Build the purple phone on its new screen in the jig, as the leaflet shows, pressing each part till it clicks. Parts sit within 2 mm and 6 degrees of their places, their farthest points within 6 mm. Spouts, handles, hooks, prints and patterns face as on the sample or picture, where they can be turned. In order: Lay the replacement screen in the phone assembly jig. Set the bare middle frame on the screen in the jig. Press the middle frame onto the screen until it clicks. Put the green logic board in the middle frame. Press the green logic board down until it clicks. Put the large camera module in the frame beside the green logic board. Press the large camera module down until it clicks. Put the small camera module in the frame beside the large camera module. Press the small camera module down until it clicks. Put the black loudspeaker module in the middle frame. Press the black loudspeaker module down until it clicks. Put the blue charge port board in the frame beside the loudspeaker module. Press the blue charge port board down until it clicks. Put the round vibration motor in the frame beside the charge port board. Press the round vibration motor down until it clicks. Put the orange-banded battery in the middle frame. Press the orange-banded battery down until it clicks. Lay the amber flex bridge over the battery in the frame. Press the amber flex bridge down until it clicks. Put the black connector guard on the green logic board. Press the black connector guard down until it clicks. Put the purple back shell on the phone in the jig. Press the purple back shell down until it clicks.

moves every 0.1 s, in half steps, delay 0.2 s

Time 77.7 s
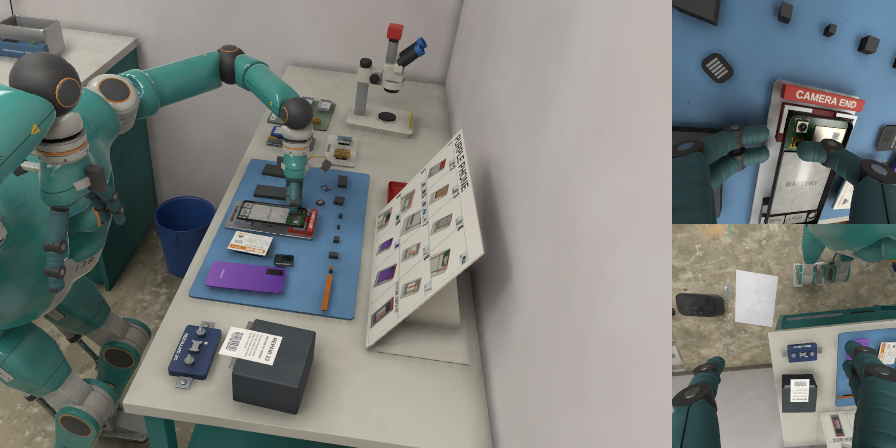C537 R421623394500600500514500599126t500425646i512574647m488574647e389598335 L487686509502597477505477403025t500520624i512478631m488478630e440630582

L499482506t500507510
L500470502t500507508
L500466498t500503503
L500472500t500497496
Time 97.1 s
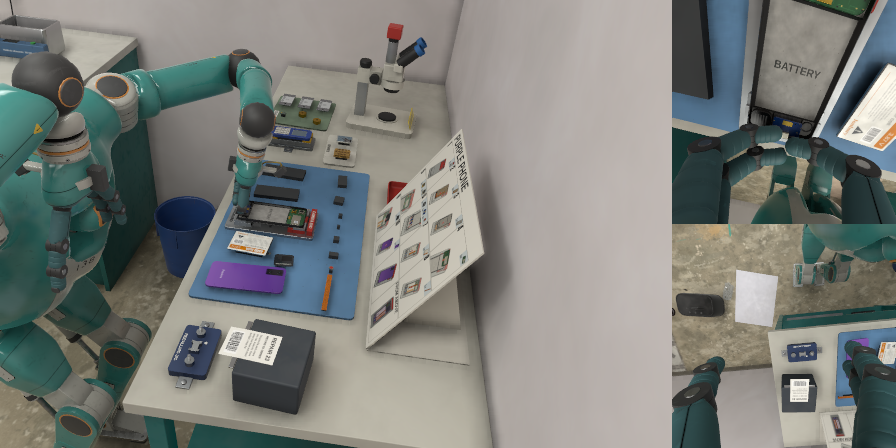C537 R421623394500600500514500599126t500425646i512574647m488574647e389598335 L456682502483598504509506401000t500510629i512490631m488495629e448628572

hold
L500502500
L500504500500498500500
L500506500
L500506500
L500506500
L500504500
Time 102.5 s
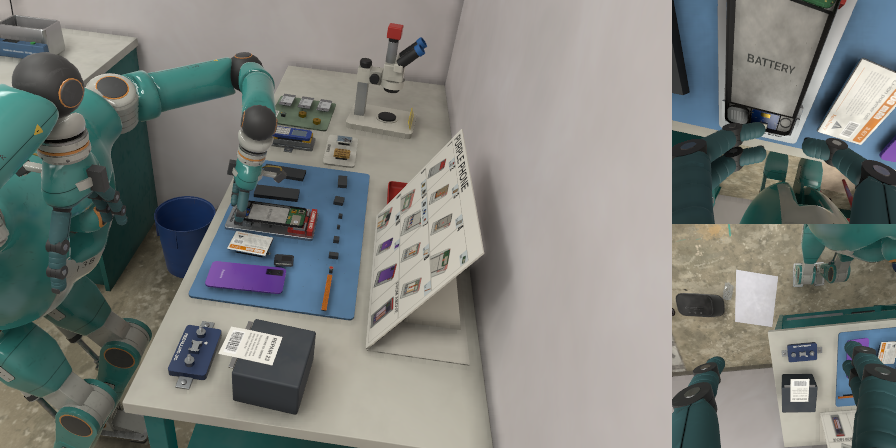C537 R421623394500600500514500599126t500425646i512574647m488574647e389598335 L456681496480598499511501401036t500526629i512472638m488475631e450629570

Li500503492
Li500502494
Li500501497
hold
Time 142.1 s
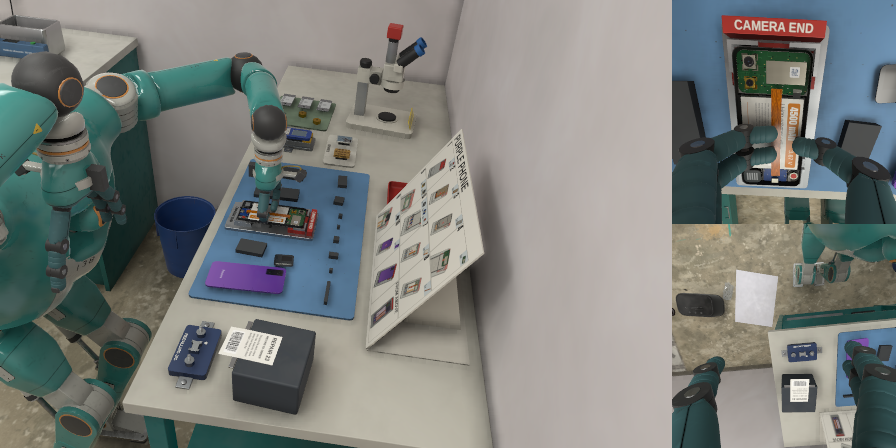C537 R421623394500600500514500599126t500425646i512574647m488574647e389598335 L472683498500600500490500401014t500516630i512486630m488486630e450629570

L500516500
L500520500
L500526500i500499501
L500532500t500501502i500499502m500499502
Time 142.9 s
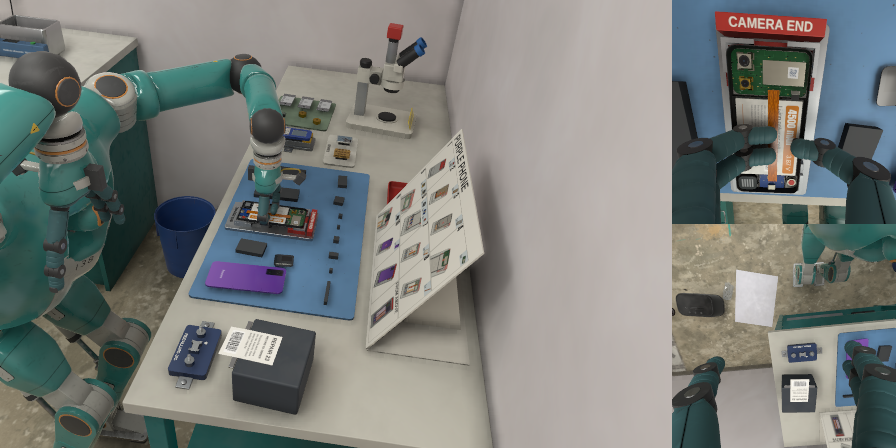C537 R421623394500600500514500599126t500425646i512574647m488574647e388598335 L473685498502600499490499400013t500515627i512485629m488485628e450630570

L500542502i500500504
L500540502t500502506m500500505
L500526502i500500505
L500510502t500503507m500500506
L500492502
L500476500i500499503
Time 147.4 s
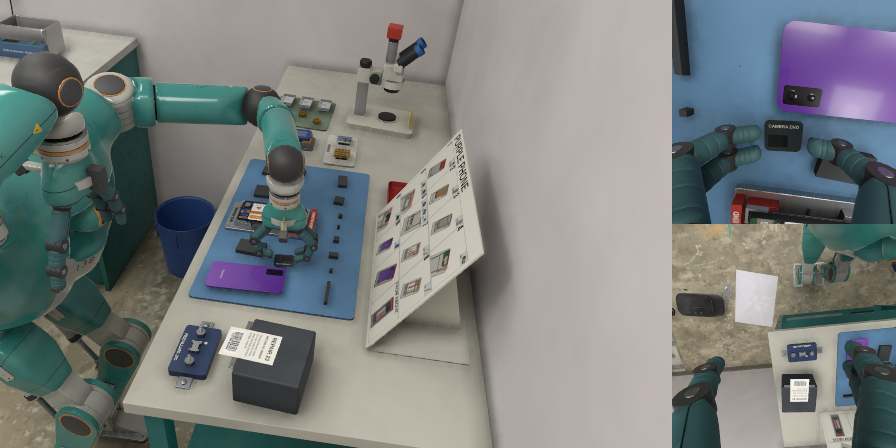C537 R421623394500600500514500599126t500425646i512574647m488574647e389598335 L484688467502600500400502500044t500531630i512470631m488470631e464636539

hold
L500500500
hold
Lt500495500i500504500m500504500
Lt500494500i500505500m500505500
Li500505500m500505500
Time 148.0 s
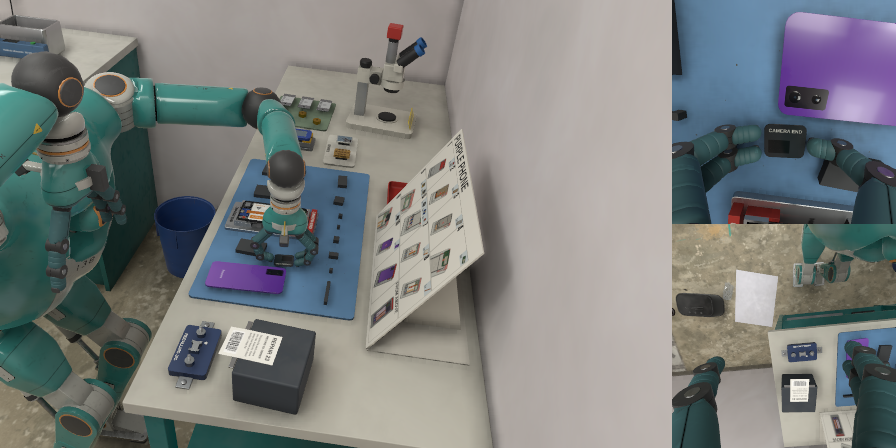C537 R421623394500600500514500599126t500425646i512574647m488574647e389598335 L485690467502600500400502500044t500531630i512470631m488470631e464637539

Lt500497500i500505500m500505500
Lt500501499i500501499m500501499
Lt500499499i500502499m500502499
Lt500499499
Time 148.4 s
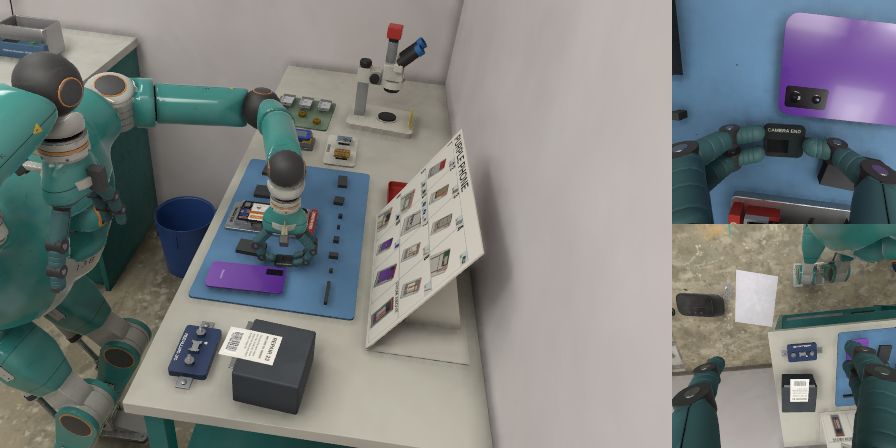C537 R421623394500600500514500599126t500425646i512574647m488574647e389598335 L485690467502600500400502500036t500527630i512474631m488474631e464637539

Lt500497499i500502499m500502499
Lm500502500
Li500503500
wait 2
L500500500
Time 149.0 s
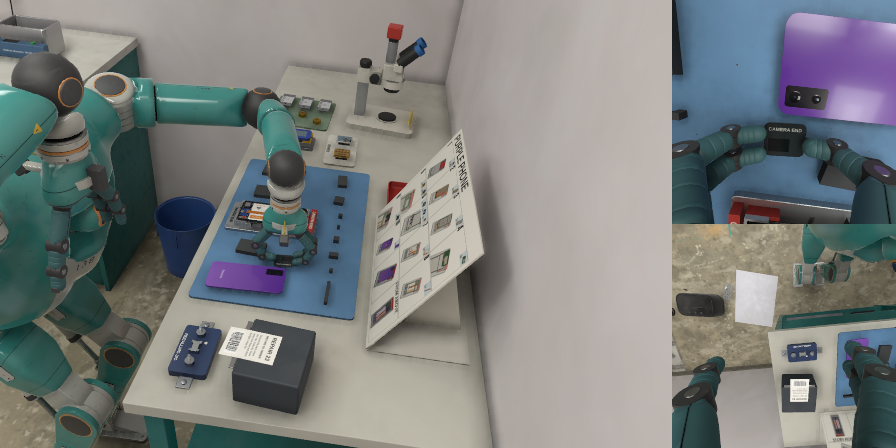C537 R421623394500600500514500599126t500425646i512574647m488574647e389598335 L485690467502600500400502500034t500526629i512475630m488475630e464637539

L500496500
L500484500500494500500
L500472500500486500500
L500468500500476500500
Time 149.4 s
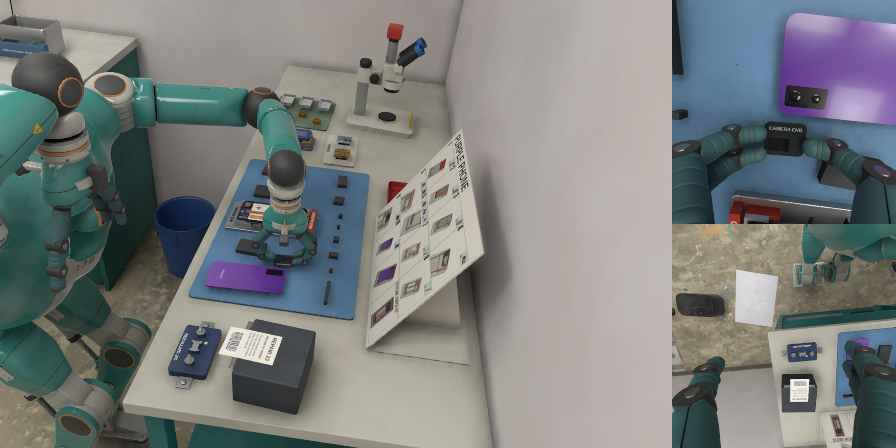C537 R421623394500600500514500599126t500425646i512574647m488574647e389598335 L485689467502600500400502500034t500526629i512476631m488476631e464637539

L502468502500468500500
L503468507500464500500
L501472515500464500500
L502478521500466500500
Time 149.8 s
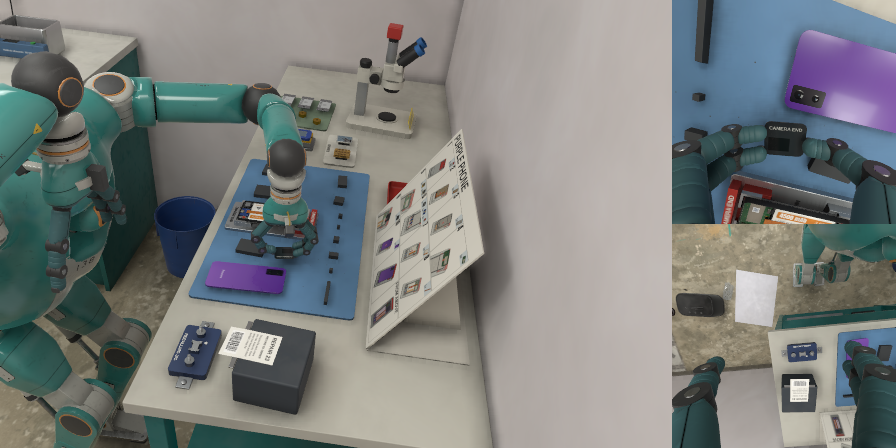C537 R421623394500600500514500599126t500425646i512574647m488574647e389598335 L485683467501600500401501483034t500526629i512476631m488476631e464634539

L503484525500466500500
L504490529500464500500
L504496531500464500500
L504500531500466500500
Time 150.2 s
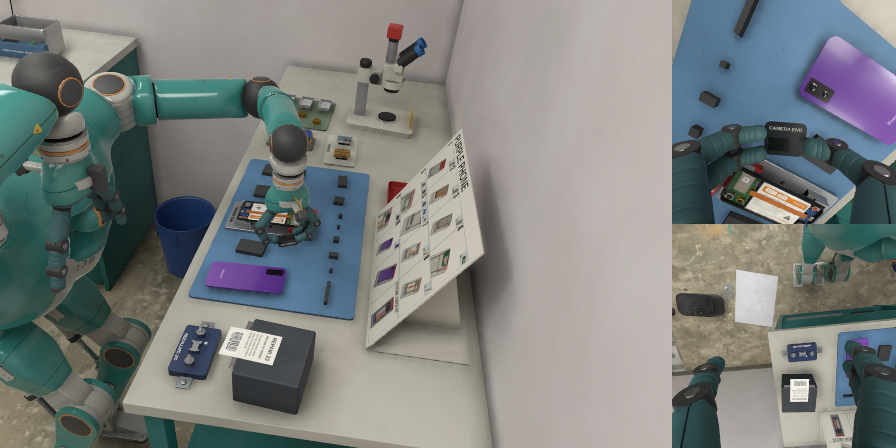C537 R421623394500600500514500599126t500425646i512574647m488574647e389598335 L485678472501600501410501457034t500526629i512476631m488476631e464631542

L504500531500466500500e490490529
L504500531500464500500
L504500531500464500500
L504502531500466500500
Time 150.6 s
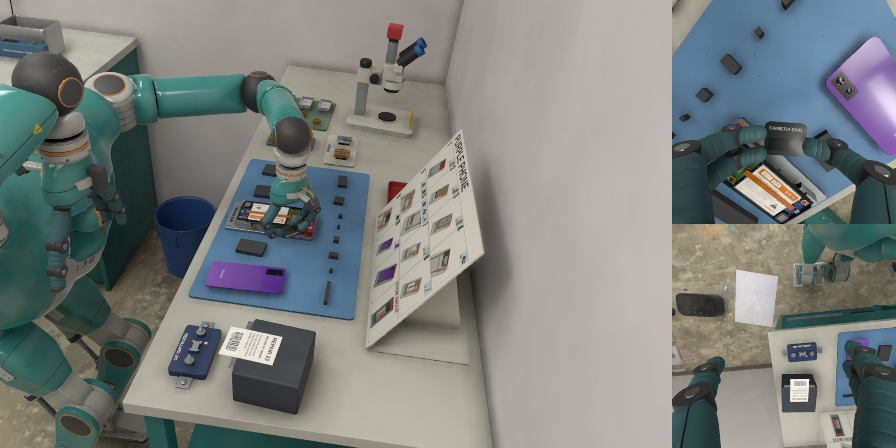C537 R421623394500600500514500599126t500425646i512574647m488574647e389598335 L486677478501600501424501435034t500526629i512476631m488476631e462630548

L504500533500466500500
L504500533502464500500
L504500531502464500500
L504500531500466500500
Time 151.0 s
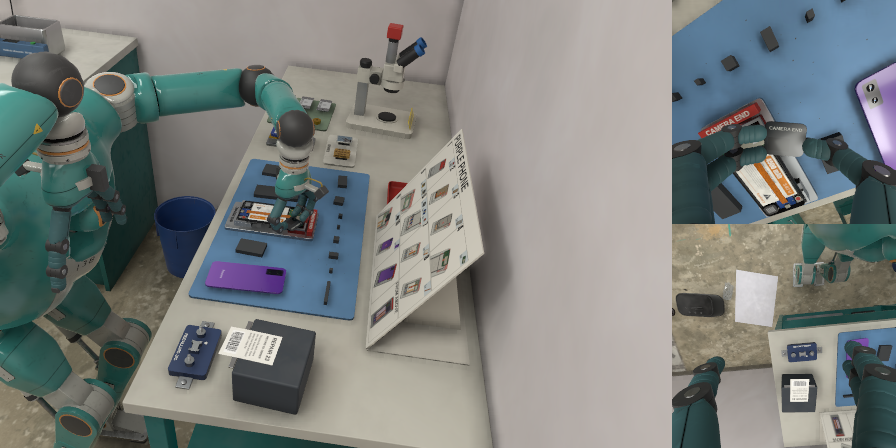C537 R421623394500600500514500599126t500425646i512574647m488574647e388598335 L487677485501600501444501417034t500526629i512476631m488476631e459629554

L504502531500464500500
L504506531500464500500
L503510527500468500500
L502518521500474500500
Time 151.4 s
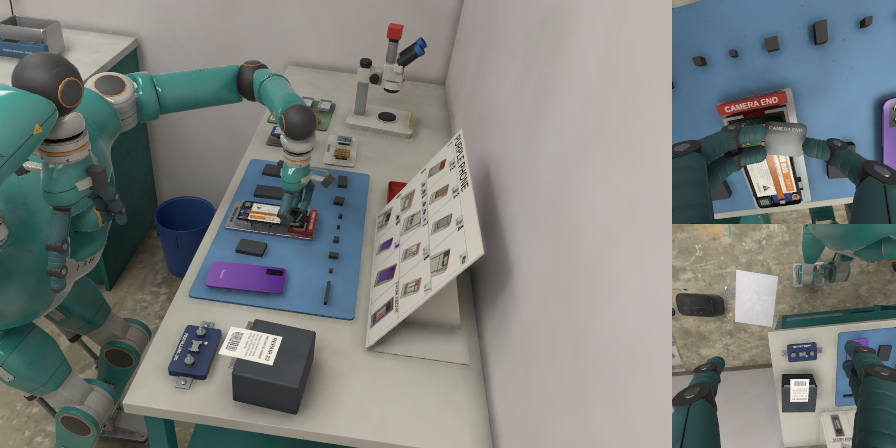C537 R421623394500600500514500599126t500425646i512574647m488574647e388598335 L488678493500600501469501405034t500526629i512476631m488476631e457629559

L500522510500480500500t500498500i500503498m500502499
L501514504
hold
L500500500500500500500
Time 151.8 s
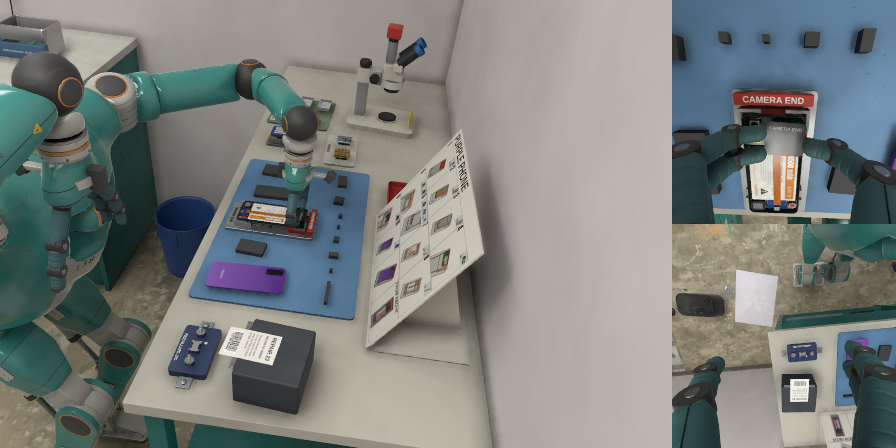C537 R421623394500600500514500599126t500425646i512574647m488574647e388598335 L488681497500600501489501401034t500526629i512476631m488476631e455630563

hold
Lt500496499i500503499m500502500
hold
hold
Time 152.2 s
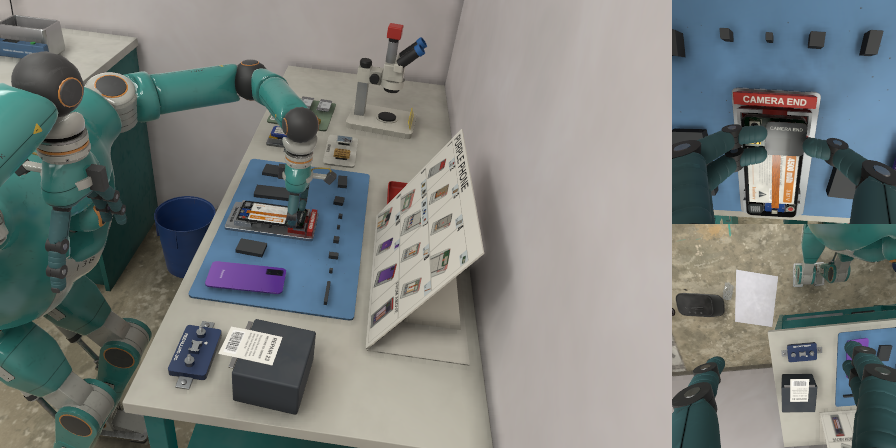C537 R421623394500600500514500599126t500425646i512574647m488574647e388598335 L488682497500600501490501400034t500527630i512476630m488476630e455630563

L500502500498498500500
L500506500498498502500
L500506500498498502500
L500506500
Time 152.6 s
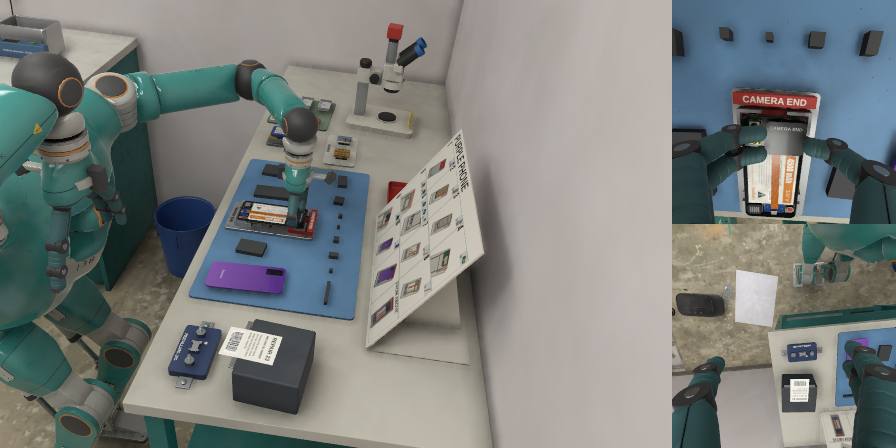C537 R421623394500600500514500599126t500425646i512574647m488574647e388598335 L488682497500600500491500400034t500526630i512476630m488476630e455631563

L500504500
L500504500
hold
hold
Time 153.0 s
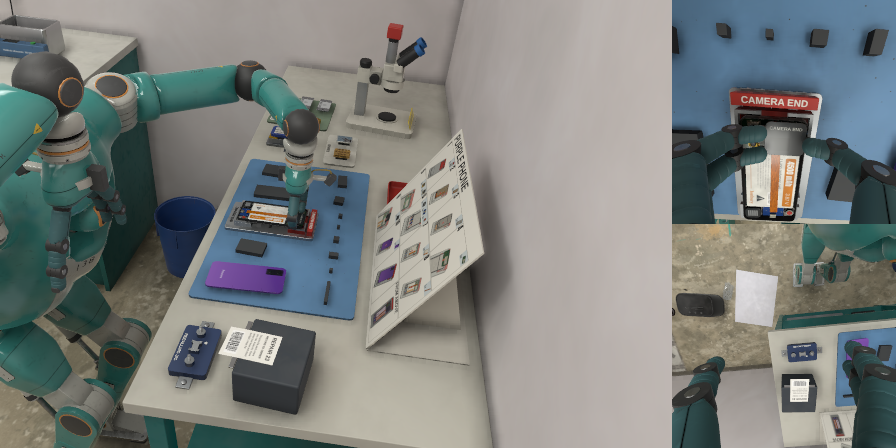C537 R421623394500600500514500599126t500425646i512574647m488574647e389598335 L488683497499600500492500400034t500526630i512476630m488476630e455631564

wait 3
Lt500498499i500502499m500501499
Lt500501500i500501500m500501500
Lt500502500i500498500m500498500
Lt500503500i500497500m500497500
Lt500504500i500495500m500495500
hold
hold
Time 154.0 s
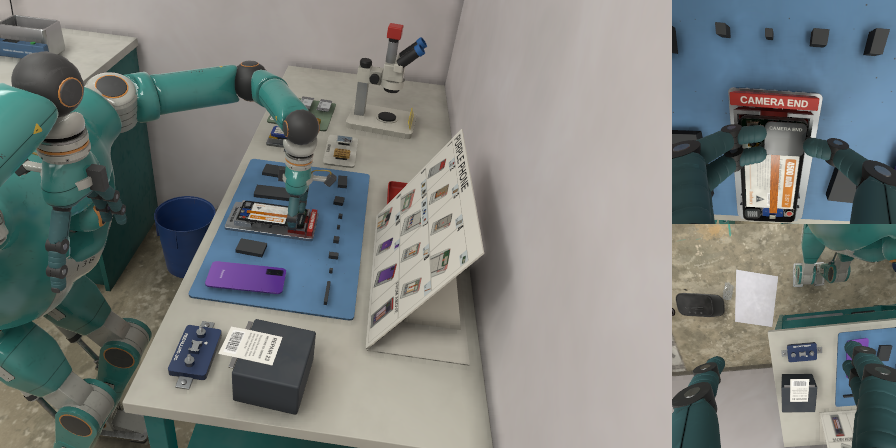C537 R421623394500600500514500599126t500425646i512574647m488574647e388598335 L488683497499600500492500400036t500528630i512475630m488475630e455631564

hold
Lt500499500
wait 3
L500496492
L500492482500502500500
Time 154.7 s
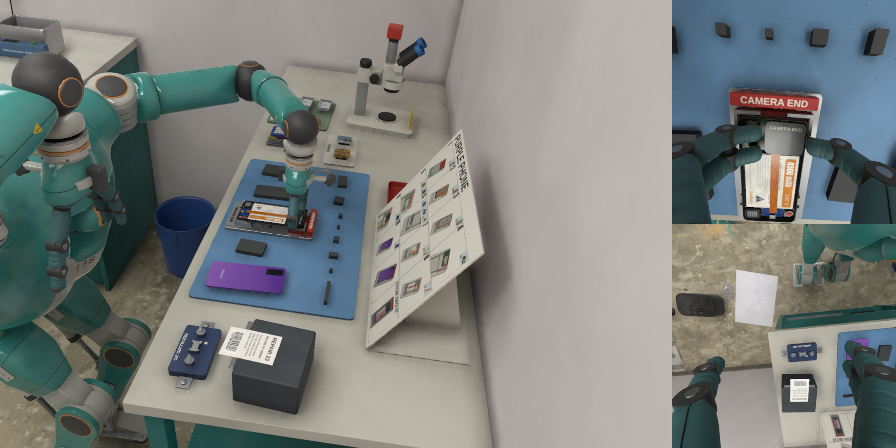C537 R421623394500600500514500599126t500425646i512574647m488574647e388598335 L488683497499600500492500400042t500530630i512471630m488471630e454631564

L499494475500504498500
L497498473
L498502481
L500504490
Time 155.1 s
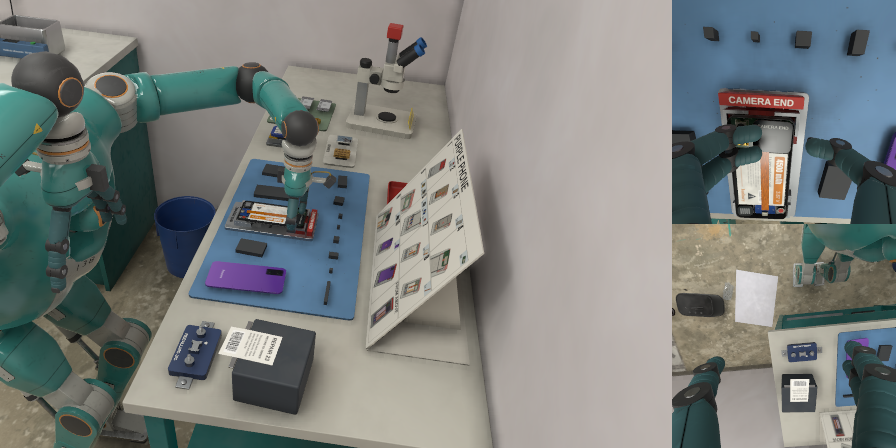C537 R421623394500600500514500599126t500425646i512574647m488574647e388598335 L488682493500600500490500401042t500530630i512471630m488471630e456631561

L499510496
L500514498
L500516500
L500520500
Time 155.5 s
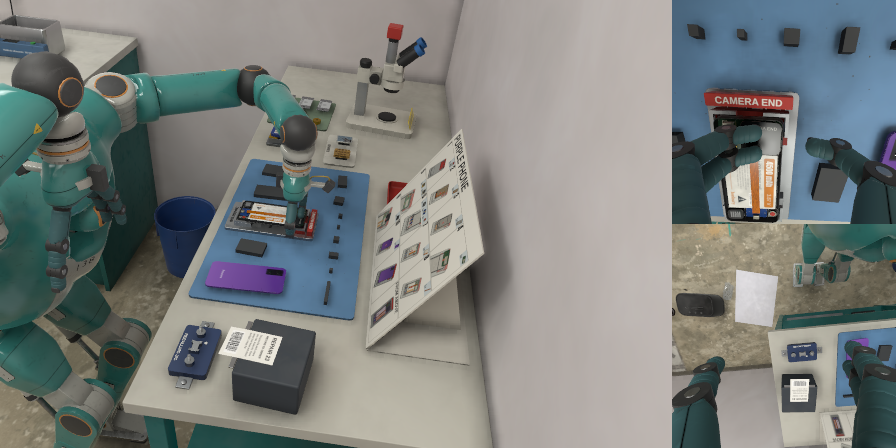C537 R421623394500600500514500599126t500425646i512574647m488574647e389598335 L488683491500600500490500401042t500530630i512471630m488471630e457632559

L500526500i500499502m500499502
L500530500
L498534500
L498538498i500498505m500498505
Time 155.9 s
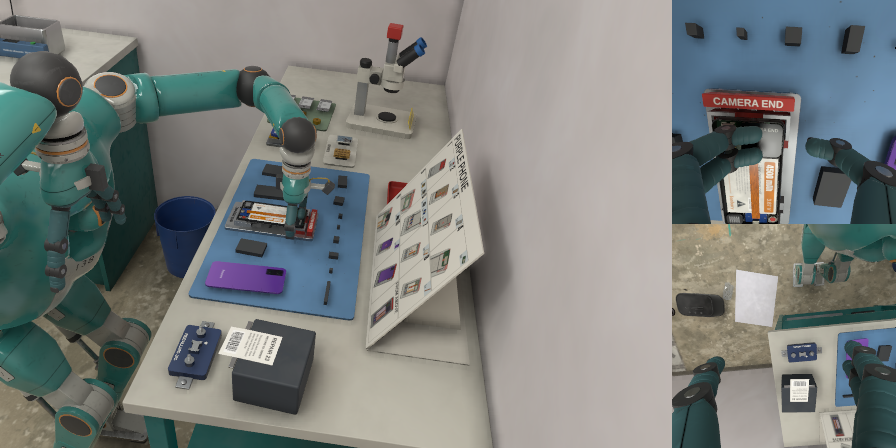C537 R421623394500600500514500599126t500425646i512574647m488574647e389598335 L488684491501600500490501400041t500530630i512472628m488472628e457633559

L498538498m500497506
L498536498497502504500i500497507m500497507
Lm500496508
L498534498i500496508
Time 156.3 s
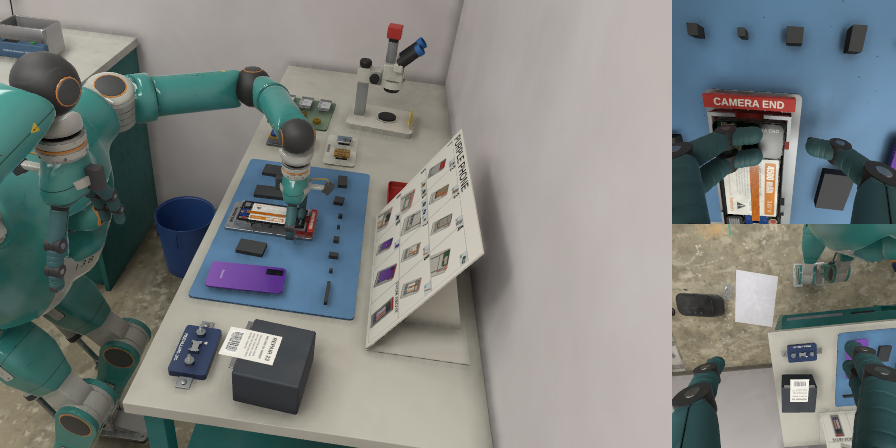C537 R421623394500600500514500599126t500425646i512574647m488574647e388598335 L488685491501600502490502401040t500530630i512472627m488472627e457633559

L498518498i500496508m500495509
L500500498
L500482498i500496507m500495507
L500466500i500496504
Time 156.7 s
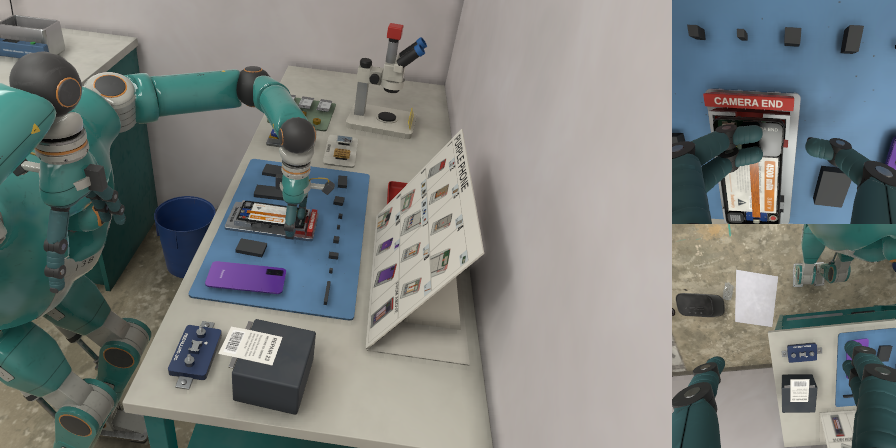C537 R421623394500600500514500599126t500425646i512574647m488574647e388598335 L488684491501600502490502401041t500530630i512471631m488472631e457633558

L500458502i500500499m500499500
L500464502i500503496m500503496
L500482500i500503495m500503495
hold
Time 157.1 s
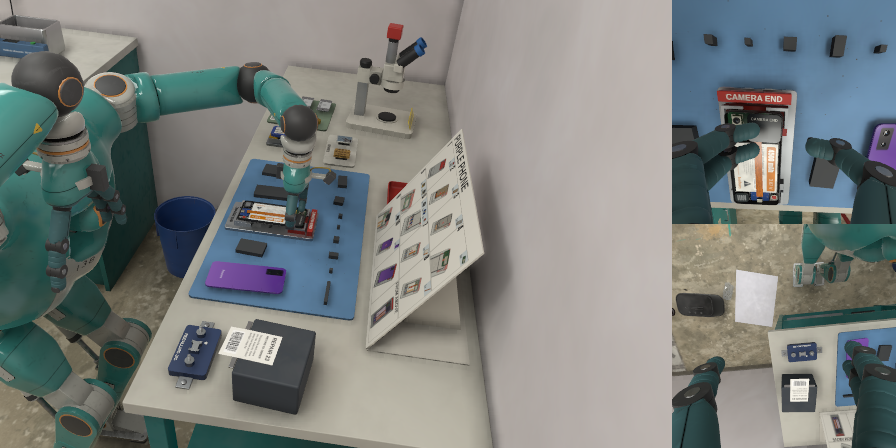C537 R421623394500600500514500599126t500425646i512574647m488574647e389598335 L488677491500600500489500401045t500530630i512468635m488468636e457630558

Lm500501498
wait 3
Lt500501500
Lt500505505i500495505m500495505
Lt500516513i500481514m500481514
Lt500530516i500465516m500465516
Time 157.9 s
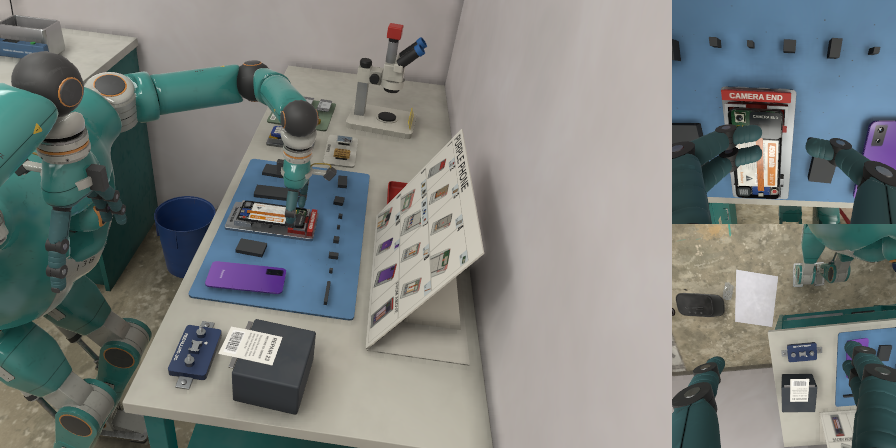C537 R421623394500600500514500599126t500425646i512574647m488574647e389598335 L488675491500600500489500401042t500530630i512471631m488471631e457629558

Lt500537511i500462510m500462510
Lt500527505i500473503
Lt500518499m500487499
hold
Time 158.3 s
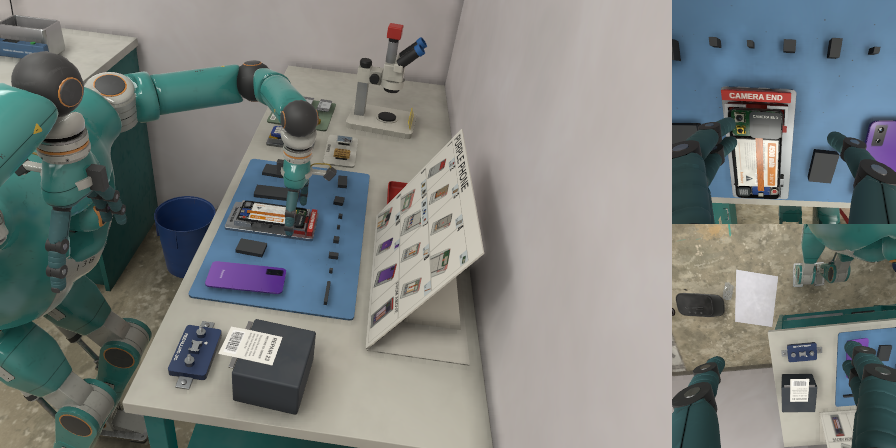C537 R421623394500600500514500599126t500425646i512574647m488574647e388598335 L488675491500600500489500401112t500563647i512434647m488434647e457629558

Lt500504499i500499500m500498500
L498500498t500496500i500505500m500505500
L491500482t500487500i500513500m500513500
L481500464500498500500e511494478
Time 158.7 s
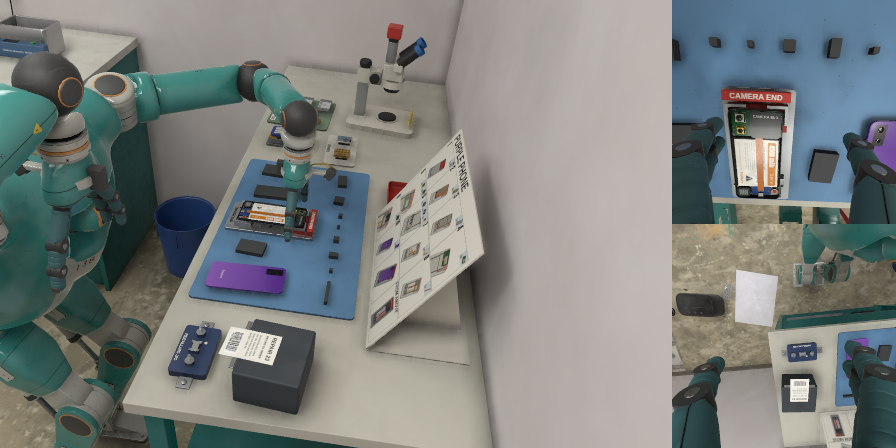C537 R421623394500600500514500599126t500425646i512574647m488574647e388598335 L488675491500600500489500401126t500574646i512427647m488427646e457629558

L473500450t500490500i500511500m500512500
L469500441500498500500t500493500i500511500m500512500
L468500436500496500500t500495500i500511500m500511500
L466500438t500495500i500505500m500505500
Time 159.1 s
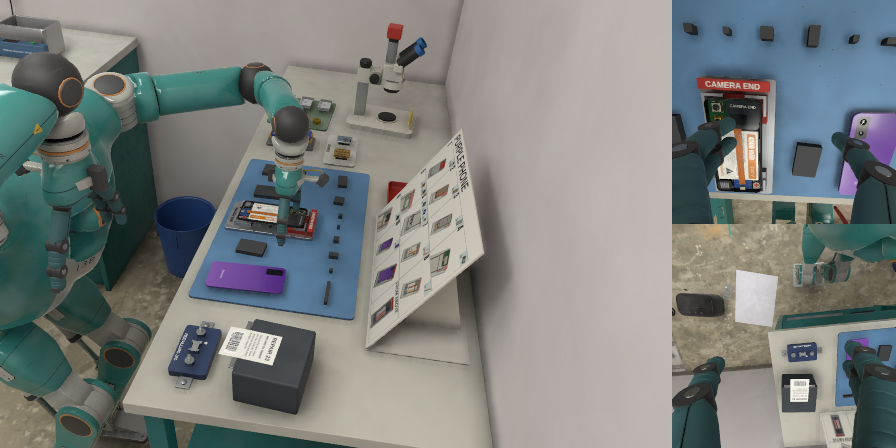C537 R421623394500600500514500599126t500425646i512574647m488574647e389598335 L483675482500600500490500400104t500561646i512440647m488441646e459628554

L466498438502498500500t500494500i500504500m500504500
L467500438502498500500t500498500i500501500m500501500
L468500436500498500500t500500501i500505500m500505500
L468500436500496500500t500500499i500502500m500501500
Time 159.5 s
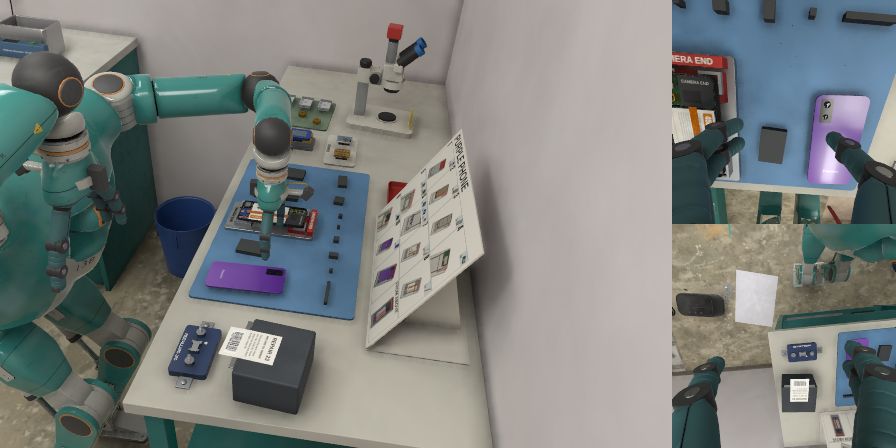C537 R421623394500600500514500599126t500425646i512574647m488574647e389598335 L476675469500600501493501400089t500555646i512448647m488449646e463629543

L466504438i500501500m500501500
L469510443500498500500t500494499i500503500m500503500
L479520461t500498500i500501500m500500501
L489526482t500497500i500499500m500499500
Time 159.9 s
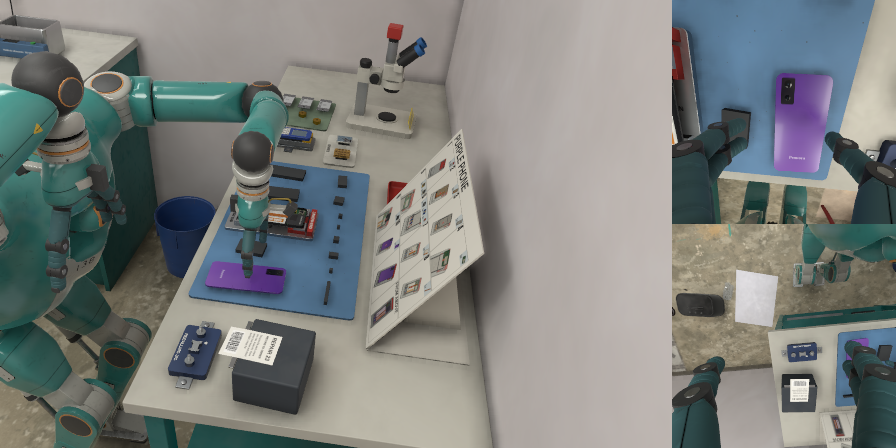C537 R421623394500600500514500599126t500425646i512574647m488574647e389598335 L468676455500600502495502400086t500554645i512451647m488451646e466629530

L497518493
hold
hold
hold
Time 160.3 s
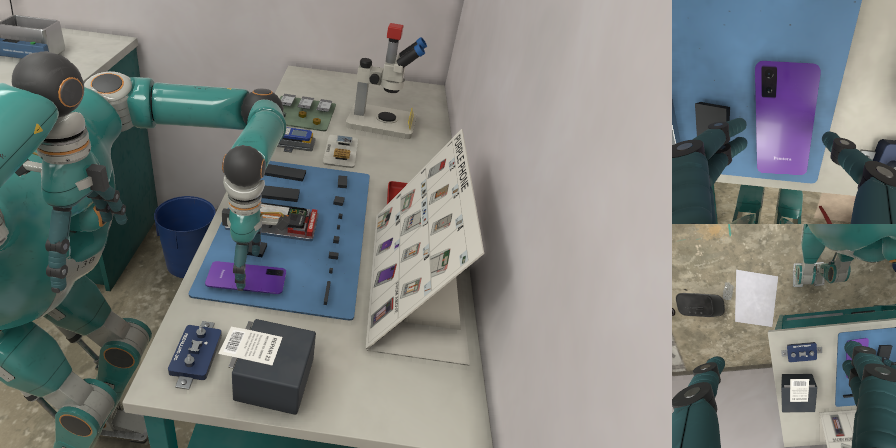C537 R421623394500600500514500599126t500425646i512574647m488574647e389598335 L466680451500600501495501400083t500551645i512451647m488451647e466631524

hold
L500516502
L502532502
L502532500
L500522500
L500512500
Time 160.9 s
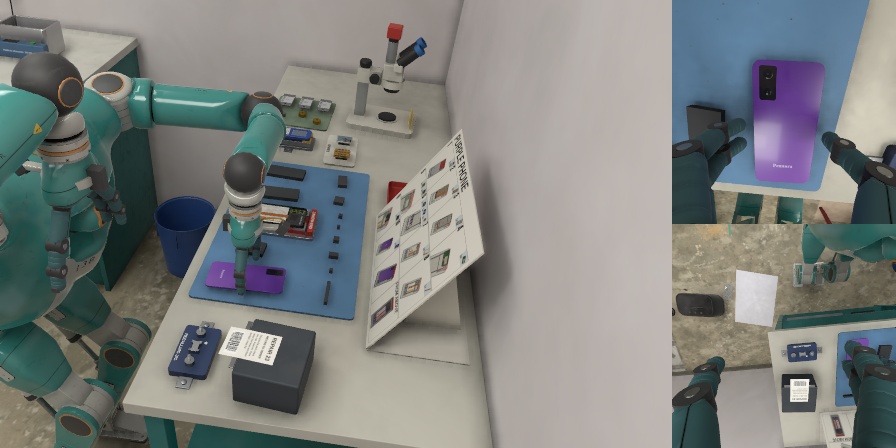C537 R421623394500600500514500599126t500425646i512574647m488574647e389598335 L467684451500600501495501400083t500551645i512451647m488451647e466633525

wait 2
Lt500496500i500504500m500504500
Li500505500m500505500
Lt500496500m500505500
Lt500497500i500505500m500505500
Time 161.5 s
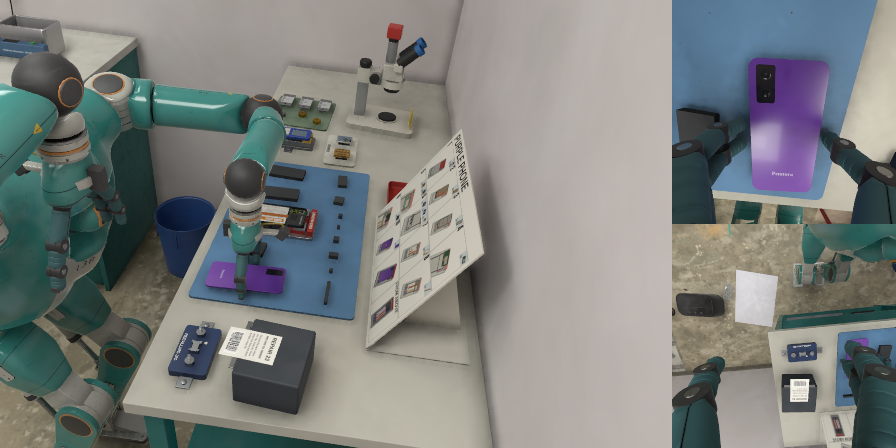C537 R421623394500600500514500599126t500425646i512574647m488574647e389598335 L467686451500600501495501400081t500549645i512452647m488452647e466635525

Li500504500m500504500
Lt500498500
Lt500501500i500501500m500501500
Lt500497500i500503500m500503500
hold
Lt500495500i500504500m500504500
Lt500495500m500504500
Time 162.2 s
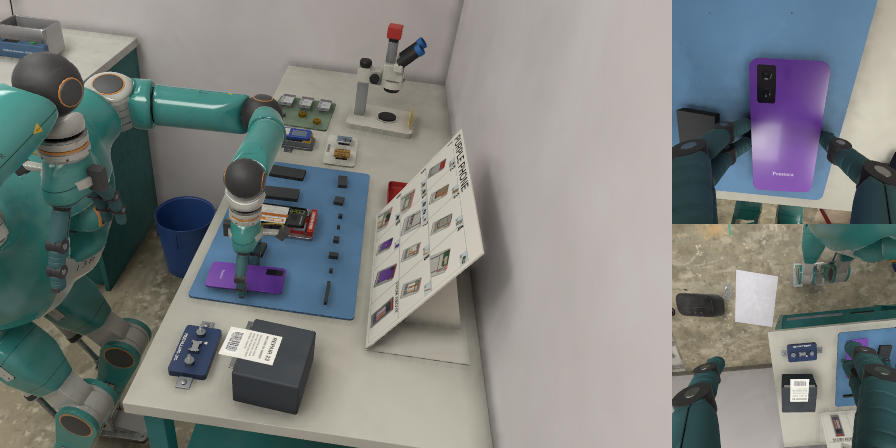C537 R421623394500600500514500599126t500425646i512574647m488574647e389598335 L467686451500600501495501400072t500546645i512458647m488458647e466635525

Li500504500
Lt500495500m500504500
hold
L500498500
L500494500
L500478500
L501464504
L503452525
L508452551500502500500
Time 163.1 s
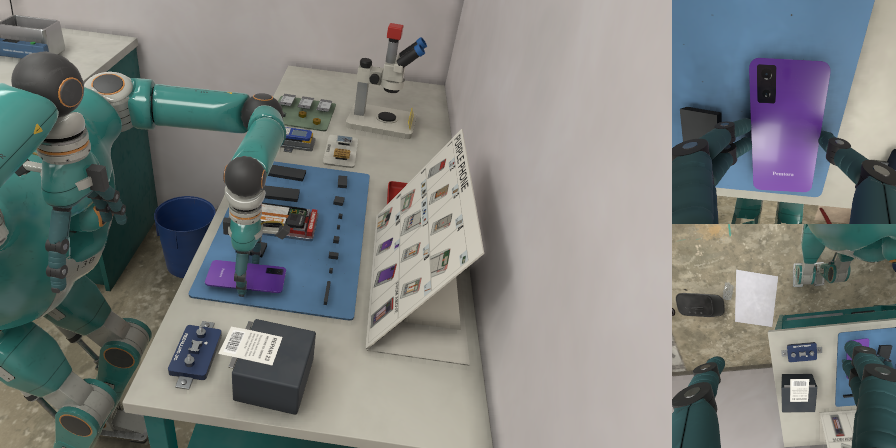C537 R421623394500600500514500599126t500425646i512574647m488574647e389598335 L467684451500600501495501400071t500546645i512458647m488458647e466634525

L513468578500504500500
L516490595e483490595
L516500601500502502500e476494599
L516500601e468492598
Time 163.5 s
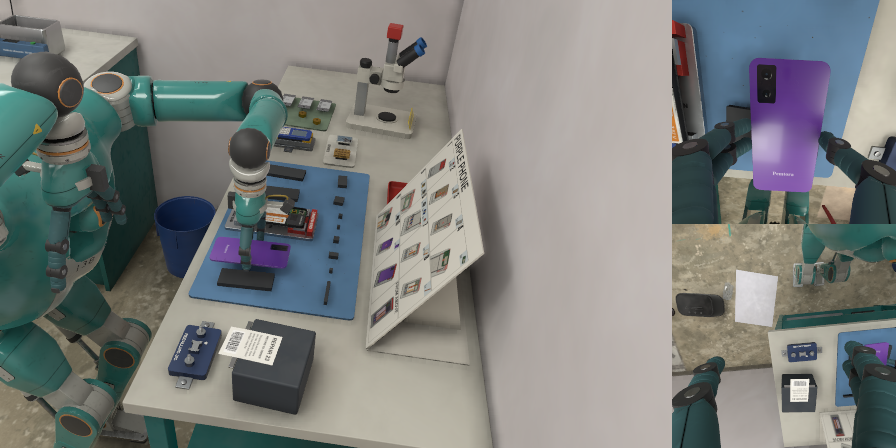C537 R421623394500600500514499599126t500425646i512574647m488574647e389598335 L468675461500600501494501400071t500546645i512458647m488458647e465629535

L516500603500502500500e461492592
L517500599500504500500e458496585
L516504595e456496579
L514508582502502500500
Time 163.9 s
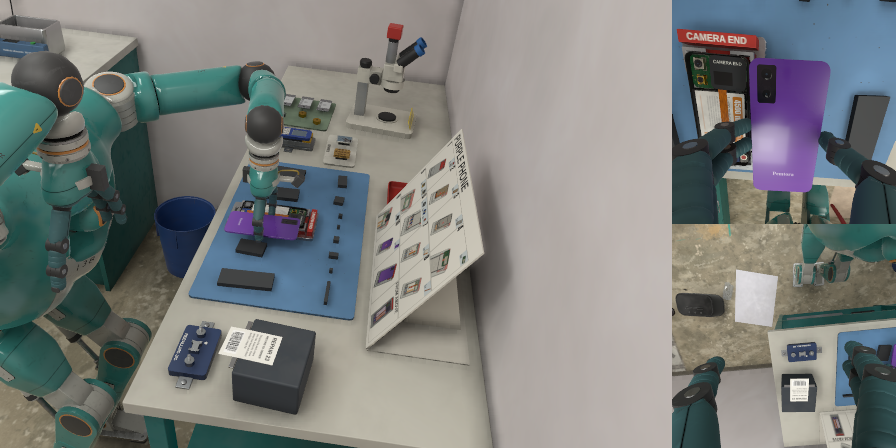C537 R421623394500600500514500599126t500425646i512574647m488574647e388598335 L472675484500600500492500400071t500546645i512458647m488458647e458627556

L508514553
L503524527
L502516509
hold
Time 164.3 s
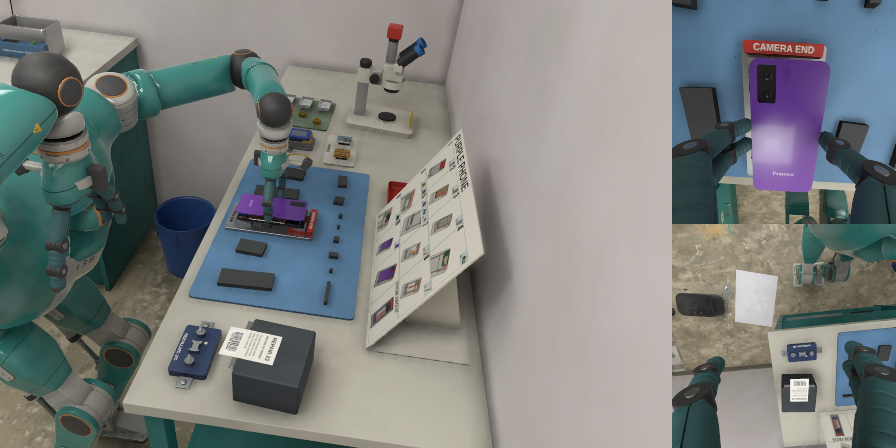C537 R421623395500600500514500599126t500425646i512574647m488574647e388598335 L475677501500600501490501400071t500546645i512458647m488458647e450627570

L500502500
hold
hold
hold
L500502500
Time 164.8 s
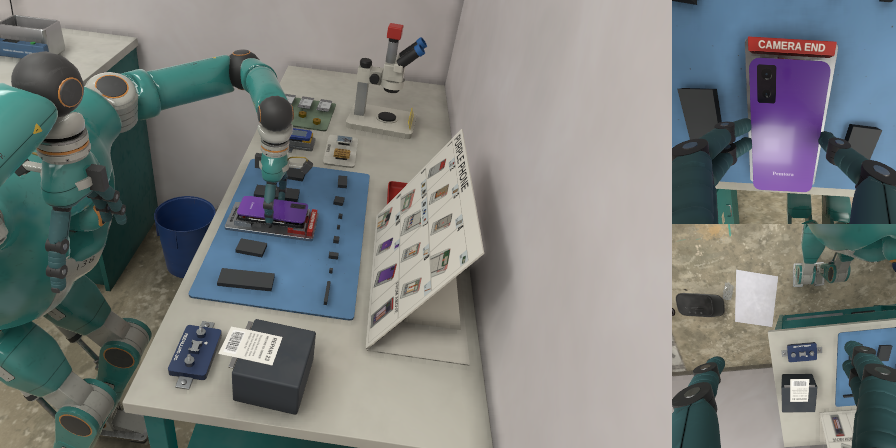C537 R421623394500600500514500599126t500425646i512574647m488574647e388598335 L475679502500600501490501400071t500546645i512458647m488458647e449628571

L500506498
L500508498502502502500
L500508500
L500508500500500500500
L500506500
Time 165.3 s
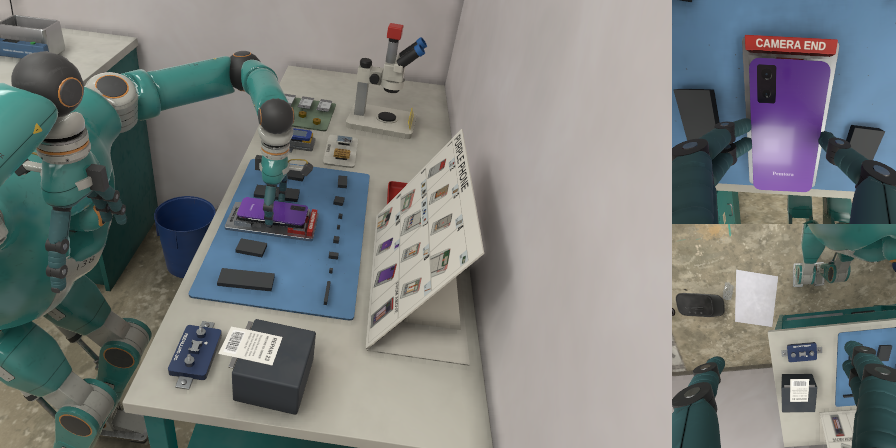C537 R421623394500600500514500599126t500425646i512574647m488574647e388598335 L475680502499600502490502401071t500546645i512458647m488458647e450629571

L500504500
hold
hold
hold
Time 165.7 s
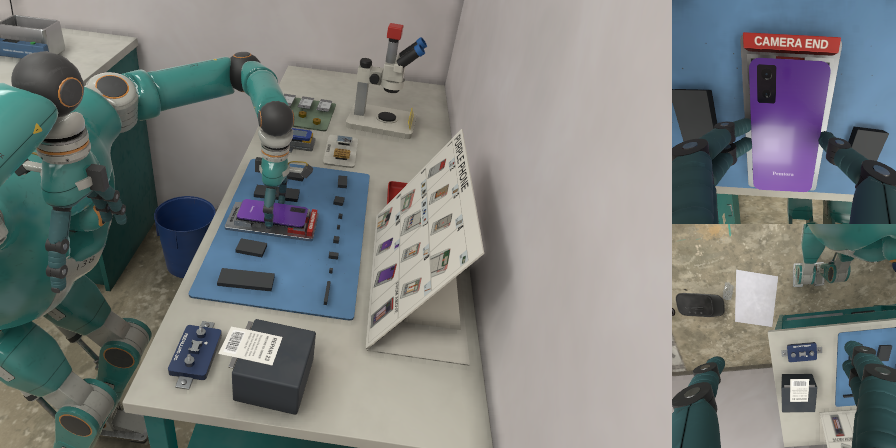C537 R421623394500600500514500599126t500425646i512574647m488574647e388598335 L475682502499600502490502401071t500546645i512458647m488458647e450629571

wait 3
L500502500t500497500i500502500m500502500
Lt500499500i500500501m500500501
Lt500502500i500498500m500498500
L500500500t500503500i500497500m500497500
Lt500504500i500496500m500496500
Li500496500m500496500
Lt500501500i500496500m500496500
hold
